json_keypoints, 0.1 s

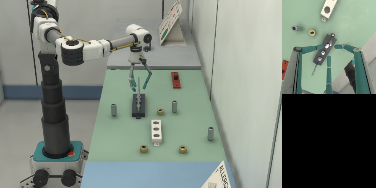R 509 -298 156, 3 1 -100, -100 3 -3, 45, tips 0 -30 199, 25 14 199, -25 14 199. Base. Camera 522 -2314 1109, 0 90 -44, 100 0 0
{"arm": {"points": [505.2, -299.5, 276.0, 542.0, -299.3, 157.2, 476.7, -297.3, 154.9], "thumb": [0.0, -30.2, 199.2], "index": [24.7, 14.3, 198.9], "middle": [-24.8, 14.2, 199.0]}, "base": [0.0, 0.0, 0.000]}

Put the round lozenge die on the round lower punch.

{"arm": {"points": [510.9, -362.0, 288.7, 547.0, -362.7, 169.5, 480.9, -360.6, 167.9], "thumb": [0.0, -30.3, 199.2], "index": [25.8, 14.5, 199.5], "middle": [-24.8, 14.3, 198.8]}, "base": [0.0, -0.1, 0.000]}
